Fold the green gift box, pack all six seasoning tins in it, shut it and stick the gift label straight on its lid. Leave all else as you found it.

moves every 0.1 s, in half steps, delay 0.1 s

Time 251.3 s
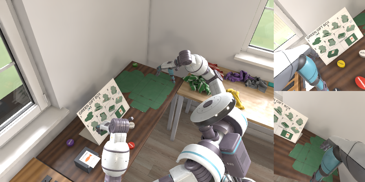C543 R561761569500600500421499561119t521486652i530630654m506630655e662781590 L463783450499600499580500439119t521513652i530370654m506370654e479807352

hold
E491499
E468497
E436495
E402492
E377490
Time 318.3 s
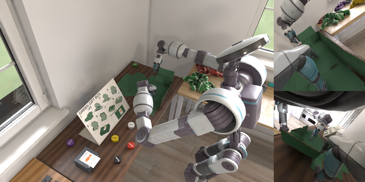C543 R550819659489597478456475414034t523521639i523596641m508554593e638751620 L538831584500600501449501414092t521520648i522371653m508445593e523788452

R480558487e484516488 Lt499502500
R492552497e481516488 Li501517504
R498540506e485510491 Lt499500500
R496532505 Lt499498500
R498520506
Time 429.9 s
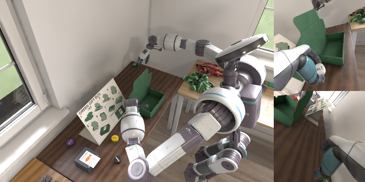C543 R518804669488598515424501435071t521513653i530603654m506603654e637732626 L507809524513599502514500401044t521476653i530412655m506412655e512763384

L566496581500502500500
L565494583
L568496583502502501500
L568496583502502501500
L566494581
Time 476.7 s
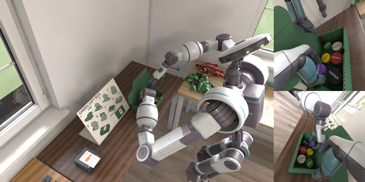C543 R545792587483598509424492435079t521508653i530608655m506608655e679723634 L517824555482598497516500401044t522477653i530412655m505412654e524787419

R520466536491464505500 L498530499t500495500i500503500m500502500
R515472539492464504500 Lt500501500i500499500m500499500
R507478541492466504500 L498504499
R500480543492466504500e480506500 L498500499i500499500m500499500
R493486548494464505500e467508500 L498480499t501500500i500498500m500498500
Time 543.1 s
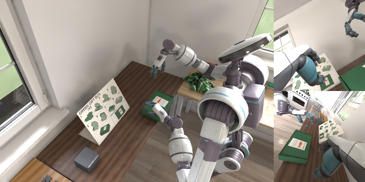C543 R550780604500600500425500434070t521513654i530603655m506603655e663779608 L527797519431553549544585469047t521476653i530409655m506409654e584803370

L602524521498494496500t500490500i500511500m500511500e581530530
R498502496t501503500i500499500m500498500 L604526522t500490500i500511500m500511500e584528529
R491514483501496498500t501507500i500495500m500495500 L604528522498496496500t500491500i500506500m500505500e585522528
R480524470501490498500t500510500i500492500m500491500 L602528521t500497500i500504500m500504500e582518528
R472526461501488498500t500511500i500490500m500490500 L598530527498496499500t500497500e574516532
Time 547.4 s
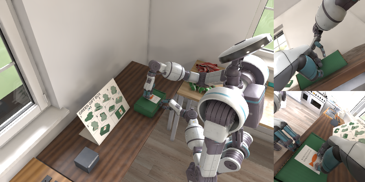C543 R532811573504600506447507416026t522535654i530581655m506581654e646789595 L560824553430558542549582470012t522458653i530426655m506426655e613821407

hold
R500510503
R503510500
R507512498
R514512495 L499500502
R519510492
R516510492
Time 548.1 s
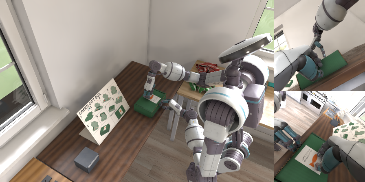C543 R533811572504600506447507416025t522535654i530580654m506580654e647790594 L559824553430558542549582470012t522458653i530426655m506426655e613821407

Ri500502501m501502502
R504510498
hold
Ri500503501m500503502
R508510496
R519508489i501504501m500504502
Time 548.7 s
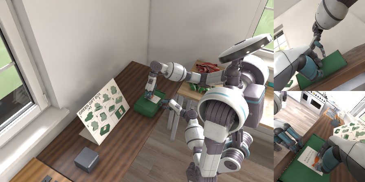C543 R535811571503600506447507416025t522535654i529580654m506580654e649790594 L560824553430558542549582470012t522458653i530426655m506426655e613821407

R526508482
R529508479
R530508480m500504502
R529508482m500504501
R528508484
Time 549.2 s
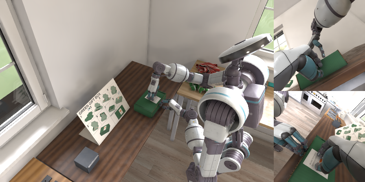C543 R541811568503600506447507416026t522535654i530582655m506581655e654792594 L560824553430558542549582470012t522458653i530426655m506426655e613821407

R526508482
R521508486i500501500
hold
hold
Ri499500500m499502501
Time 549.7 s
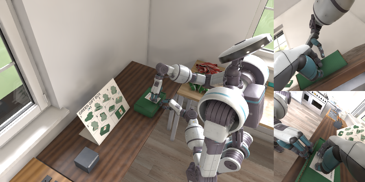C543 R546811564504600506447507416027t522535653i530582655m506582655e659793594 L560824553430558542549582470012t522458653i530426655m506426655e613821407

hold
R501492498 L509494495t500504500i500496500m500496500
R500466500m500502501 L525484484
R499440507501502498500t500497500i501502500m501503500 L526470470m500497500
R501422516500504500500t500493500i501506500m501505499 L512454459t500505500i500496500m500496500
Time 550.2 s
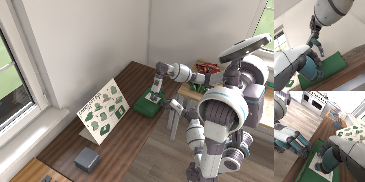C543 R546806564504600506447507416028t522535653i529582655m505584655e658792595 L563821551430558542549582470019t522461653i530422655m506422655e615821405

R505424539499508502500t500490500i500509500m500507499 L492442451t500507500i500493500m500493500
R509438570498516503500t500489500i500510500m500509500 L478438447t500510500i500490500m500490500
R512452593496522502500t500489500i500511500m500510500 L460442444500500503500t500501500i500499500m500499500e471484450
R516458601496524502500t500489500i500511500m500511500 L445452440502500504500t500502500i500499500m500499500e454480442
R514460599496522502500t500491500i500509500m500509500 L429464438504500505500t500503500i500497500m500497500e443474436
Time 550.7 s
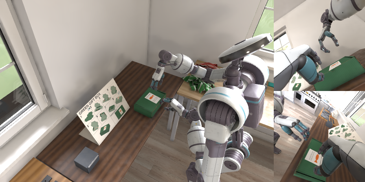C543 R549789581503600504436505424056t521520654i530596655m506596655e659785602 L557806537430557543549582470033t522469653i530415655m506415655e614818393

R514462597498522503500 L422476437502500507500t500508500i500492500m500492500e440470434
R512466585498520503500 L418482439504500508500t500511500i500490500m500490500e437466434
R511476567498516503500 L421484442505500506500t500510500i500490500m500490500e439462435
R507484543499510502500 L434486449504500505500m500494500e450464444
L448488460502500504500
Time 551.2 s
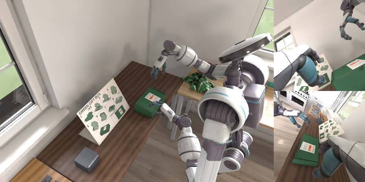C543 R552780603500600500423500436070t521513654i530603655m506603655e666779608 L537799521428552546544586473057t521480653i530403655m506403655e597809375

L467492474500500503500
L486496489
hold
R502502501
hold
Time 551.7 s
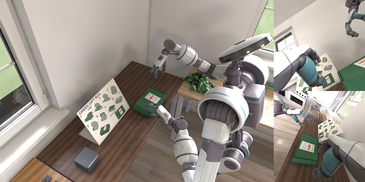C543 R552779604500600500423500437070t521513654i530603655m506603655e666778609 L531797516427550546542586473060t521482653i530402655m506402655e592804369

R500500500
hold
hold
hold
hold
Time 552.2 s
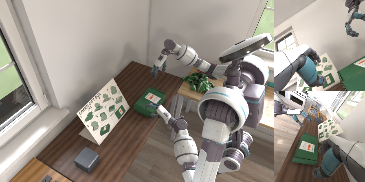C543 R552779604500600500423500436070t521513654i530603655m506603655e666778609 L531797516427550546542587473060t521482653i530402655m506402655e592804369

hold
hold
hold
hold
hold
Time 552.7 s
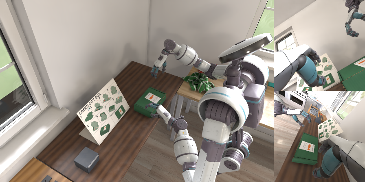C543 R552779604500600500423500436070t521513654i530603655m506603655e666778609 L531797516427550546542587473060t521482653i530402655m506402655e592804369

done
